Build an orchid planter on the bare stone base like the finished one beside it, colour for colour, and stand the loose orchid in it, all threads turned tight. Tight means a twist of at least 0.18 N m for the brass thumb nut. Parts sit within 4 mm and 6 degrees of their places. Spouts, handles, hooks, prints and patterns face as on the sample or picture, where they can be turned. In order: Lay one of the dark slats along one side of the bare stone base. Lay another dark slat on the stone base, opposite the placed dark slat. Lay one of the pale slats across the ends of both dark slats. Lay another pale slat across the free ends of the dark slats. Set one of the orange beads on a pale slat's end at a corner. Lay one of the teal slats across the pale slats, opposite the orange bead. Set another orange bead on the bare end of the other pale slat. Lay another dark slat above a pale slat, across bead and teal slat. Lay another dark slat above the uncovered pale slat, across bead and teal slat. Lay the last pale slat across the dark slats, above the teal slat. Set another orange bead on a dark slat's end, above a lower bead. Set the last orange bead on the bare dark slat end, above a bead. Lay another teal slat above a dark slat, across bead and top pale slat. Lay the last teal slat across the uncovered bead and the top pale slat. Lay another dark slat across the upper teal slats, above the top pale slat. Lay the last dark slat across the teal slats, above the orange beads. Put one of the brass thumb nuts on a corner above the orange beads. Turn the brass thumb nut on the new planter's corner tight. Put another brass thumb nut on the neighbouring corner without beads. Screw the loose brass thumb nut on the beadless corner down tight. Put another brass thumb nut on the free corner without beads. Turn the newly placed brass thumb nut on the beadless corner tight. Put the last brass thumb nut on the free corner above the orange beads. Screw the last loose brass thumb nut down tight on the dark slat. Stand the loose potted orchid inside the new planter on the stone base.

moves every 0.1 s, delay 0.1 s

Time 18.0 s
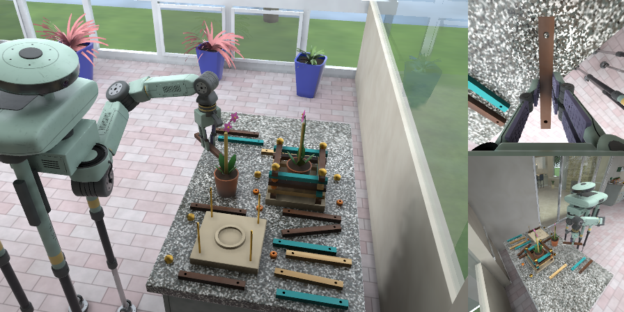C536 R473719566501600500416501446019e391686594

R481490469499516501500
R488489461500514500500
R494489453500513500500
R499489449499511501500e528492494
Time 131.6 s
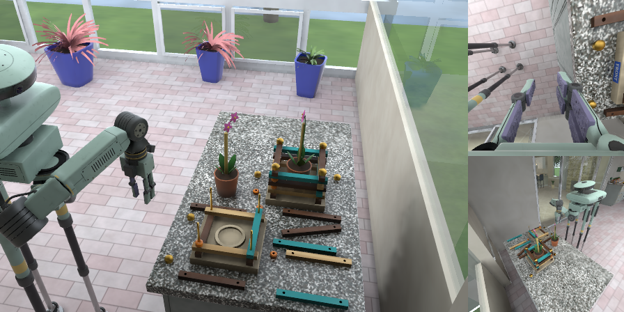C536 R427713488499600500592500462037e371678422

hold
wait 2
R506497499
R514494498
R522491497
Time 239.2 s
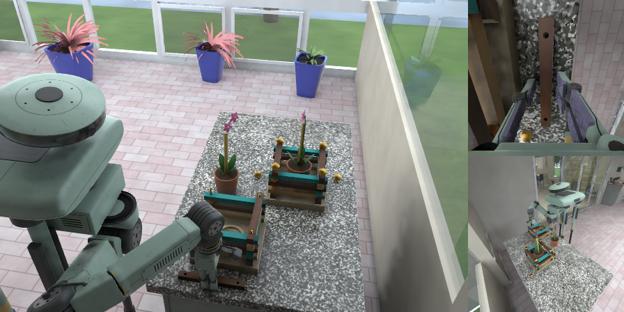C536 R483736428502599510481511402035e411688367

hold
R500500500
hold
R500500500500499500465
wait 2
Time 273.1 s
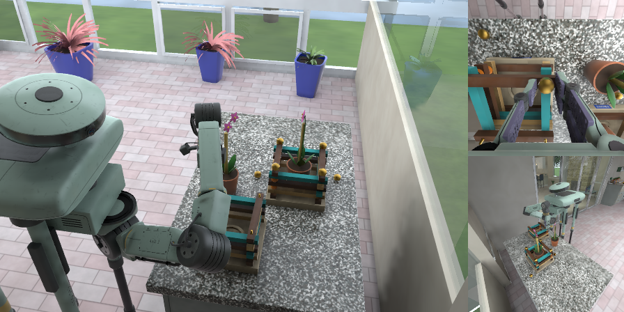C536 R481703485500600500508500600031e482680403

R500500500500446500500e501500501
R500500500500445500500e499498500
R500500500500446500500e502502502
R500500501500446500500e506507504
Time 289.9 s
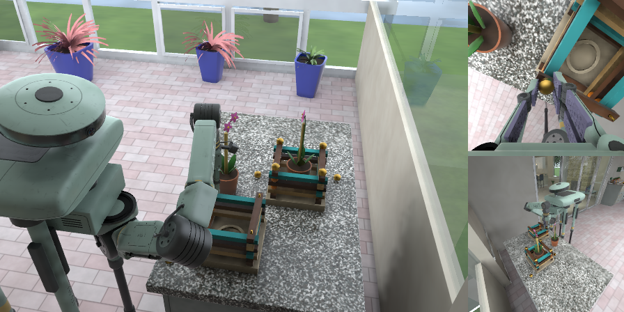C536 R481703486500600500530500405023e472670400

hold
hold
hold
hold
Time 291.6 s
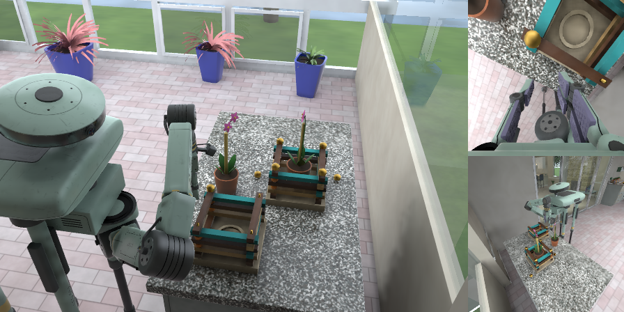C536 R465698475501600501530500405041e463671391

hold
hold
B498502500
B493506500
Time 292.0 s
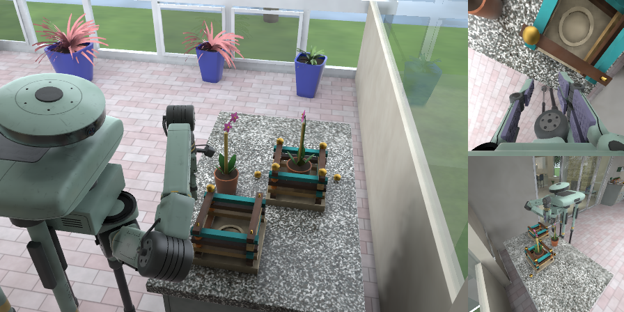C536 R464698474500600500530500405041e463671391

B486512500
B478518500
B471524500
B464530500
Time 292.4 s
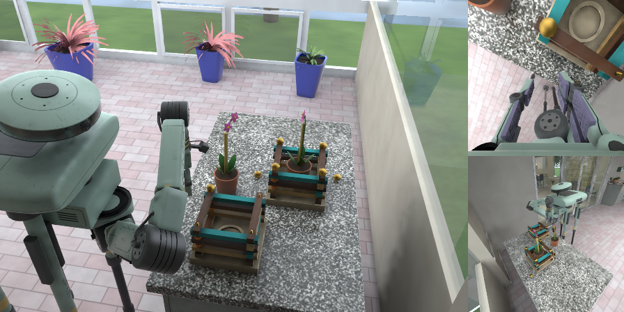C536 R459698481500600500530500405041e458671396

B460534500
R500500500 B456537500
B453540501
B452540501
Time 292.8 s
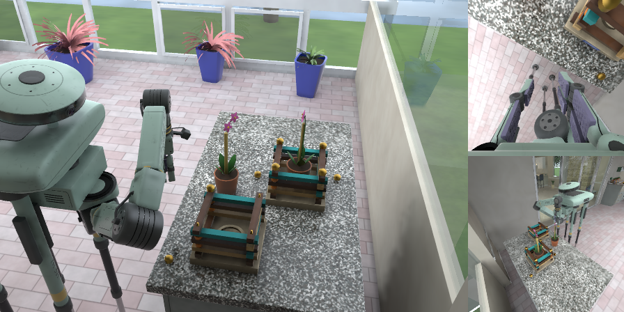C536 R443698499500600500530500405041e444671413

B450541500
B450541500
B453539500
B456537500
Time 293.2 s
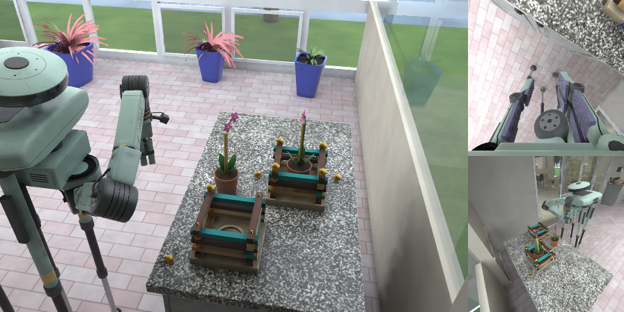C536 R425698520500600500531500405041e426671434

B461533500
B465529501
B471524500
B477519500
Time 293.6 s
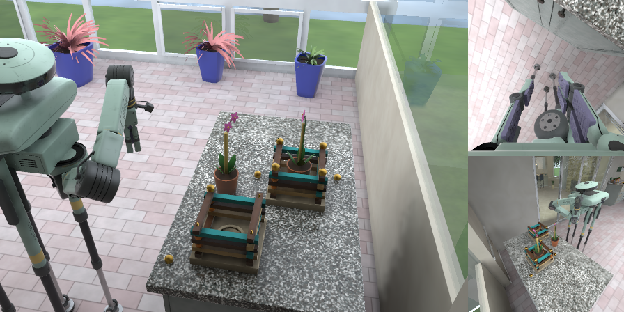C536 R411698537500600500531500405041e411671451

B485513500
B493506500
hold
hold
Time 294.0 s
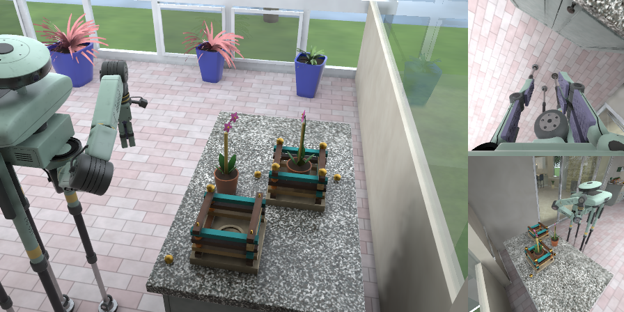C536 R406698542500600500531500405041e405671458

hold
hold
R500499501500499500500
R499494505503496501500
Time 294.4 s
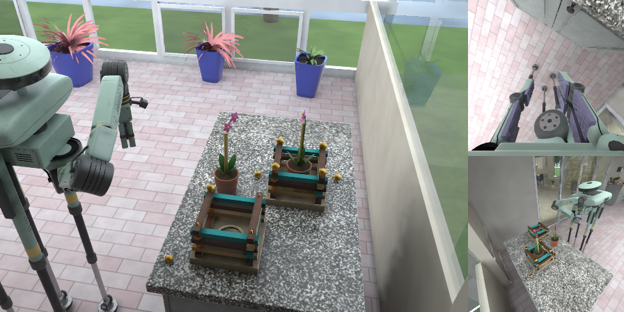C536 R407698542500600500531500405041e405671458

R498487511507491502500
R497477518511485504500
R496469523515479505500
R494462524518474506500
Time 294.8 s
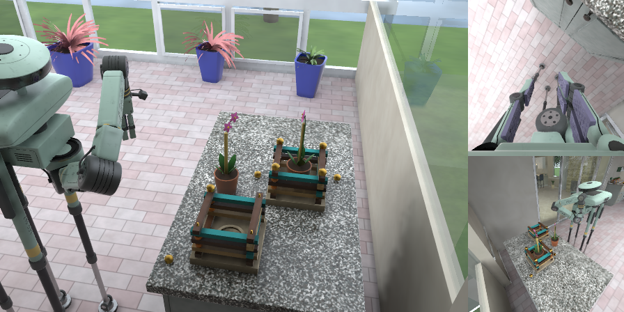C536 R406691548495599512546513412041e409673460

R492458523520472507500
R492456521521471508500
R492455518521470508500
R492455514522470508500
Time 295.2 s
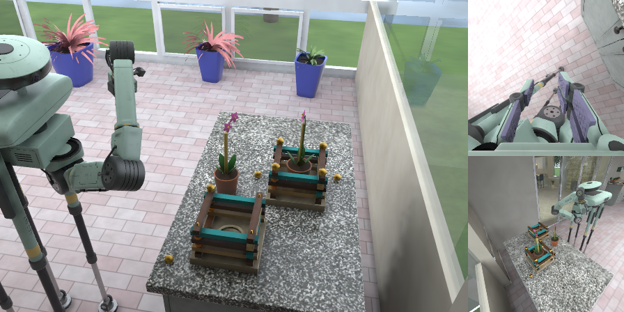C536 R403672557476591535574540446041e422679469

R493458509522471508500
R496459505523471509500e527520537
R498461503522471509500
R500463501522471510500
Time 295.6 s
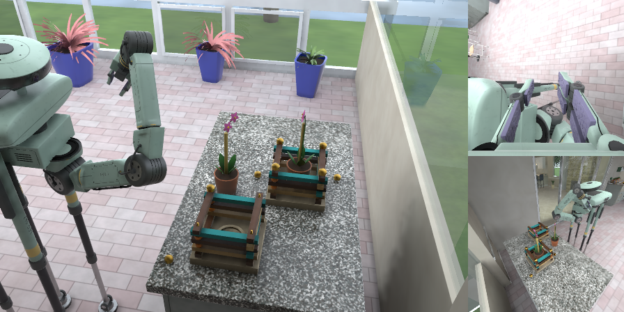C536 R401654561449573546581558498041e434686483

R502465498522472510500
R505468496522472511500
R507471495522471512500
R509475493522471513500
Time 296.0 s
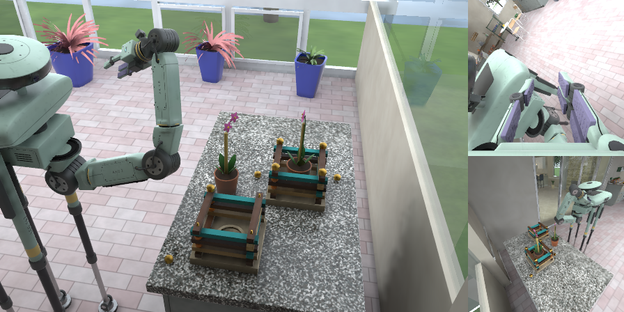C536 R402639559422549539562561549041e442692501

R509479491521471513500
R509483490520471513500
R509486489519470513500
R508490490518470512500
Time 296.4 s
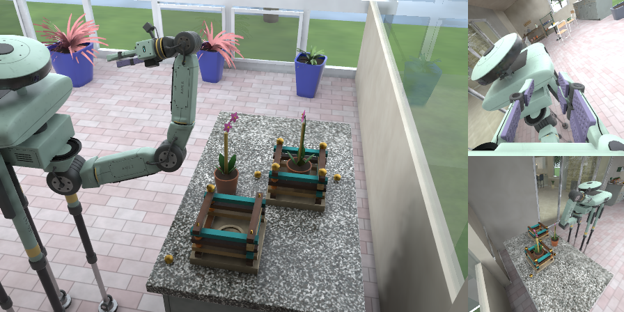C536 R406631555404524512522546586041e446700520

R506492490517470512500
R505493491518470512500
R505494493519470513500
R505497495519470513500
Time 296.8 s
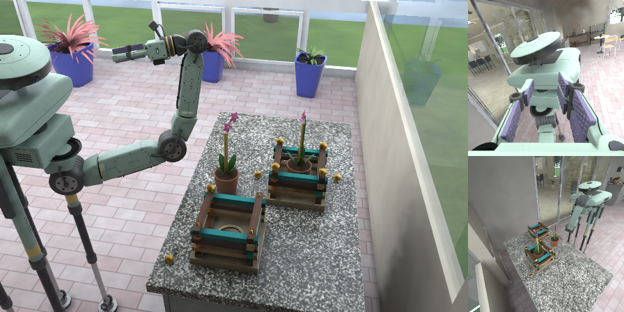C536 R409627551404510473475520595041e444705541

R505501495518471514500
R507506495518470515500
R509510496517471515500
R510515496517470515500
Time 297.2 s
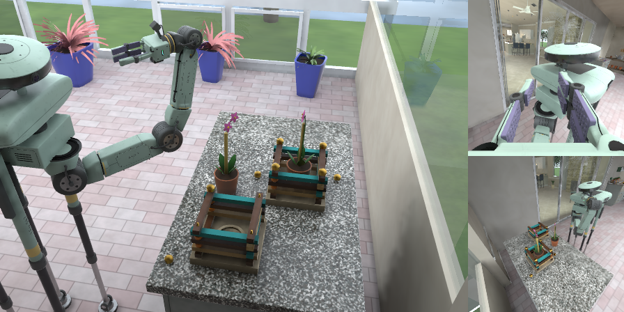C536 R412629549423505436437486576041e437709562

R512519496516470514500
R513522496516470514500
R515525496516470515500
R516526495516471515500
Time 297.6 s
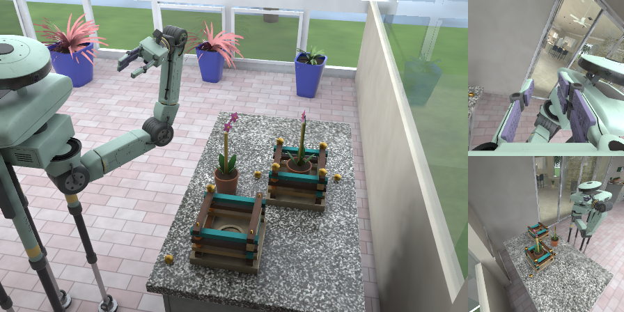C536 R417637547456511411418455535041e425715580

R519528494517470515500
R520528492518471516500e457500531
R521529490518472517500e449492532
R523532488519473517500e452488526
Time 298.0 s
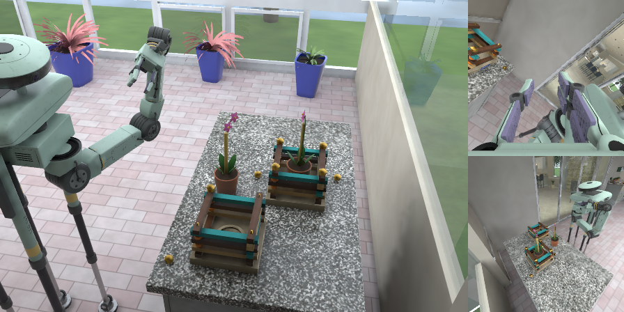C536 R425649544492529405427434486041e410718593

R526534486519474518500e460483518
R527535484520474518500e461473514
R525538485520475518500e467470509
R524541485521476519500e478468503
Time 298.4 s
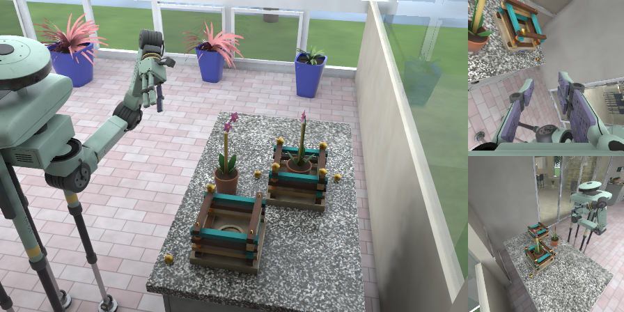C536 R436664537516557419459429442041e391711603

R524545485522476519500e489469498
R522548487523477519500e499470494
R519551490524477519500e504469491
R514551494523478518500e502468490
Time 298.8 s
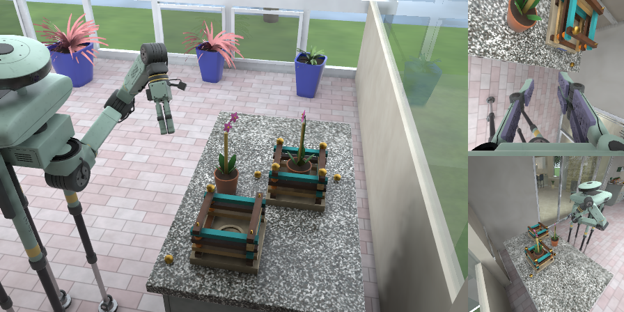C536 R446684532519585450503449414041e386699603

R510552498524478517500
R505547504522481515500
R502541508520483512500
R499531508515487509500
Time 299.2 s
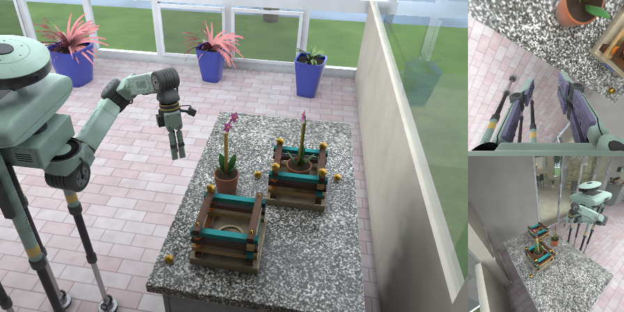C536 R449703531508598483536481409041e387685598

R498520506510491506500
R499510504505495503500
hold
hold
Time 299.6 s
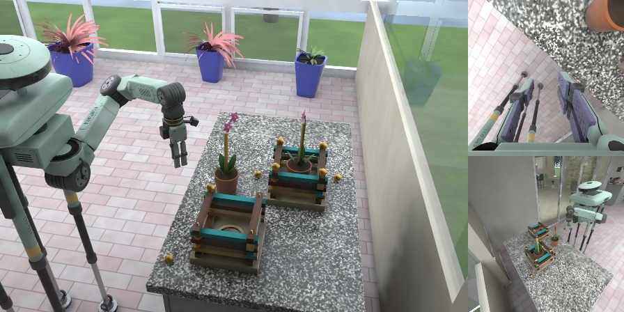C536 R449713535500600500550500414041e388680595

hold
hold
hold
R500500499
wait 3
